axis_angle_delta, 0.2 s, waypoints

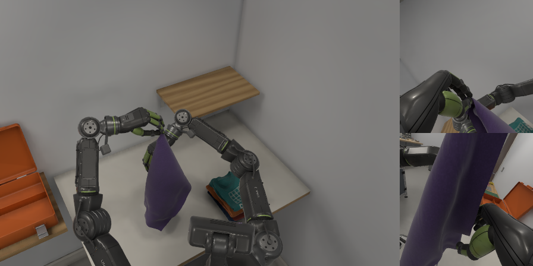R 508 -76 330, -32 23 -92, 8 97 21, 39, tips 15 20 124, 21 74 125, 4 74 125, -13 75 122, -28 77 110. L 465 -60 578, -16 -69 -71, 17 69 -71, 0, tips 15 -45 122, 22 -57 125, 4 -57 124, -13 -53 122, -28 -55 109. Base. Camera -324 329 1429, 59 -41 -70, -54 -84 5

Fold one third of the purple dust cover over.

right position: -0.3 -0.2 0.0; rotation: 0.36 0.93 -0.05 0.1; gripper: 3.9; thumb: 0.0 0.0 0.0; index: 0.0 0.0 0.0; middle: 0.0 0.0 0.0; ring: 0.0 0.0 0.0; little: 0.0 0.0 0.0
left position: 0.0 0.0 0.0; thumb: 0.2 -1.1 -0.5; index: -0.2 0.9 -0.3; middle: 0.0 0.3 -0.1; ring: 0.0 0.0 0.0; little: 0.0 0.0 0.0
base: 0.0 0.0 0.0
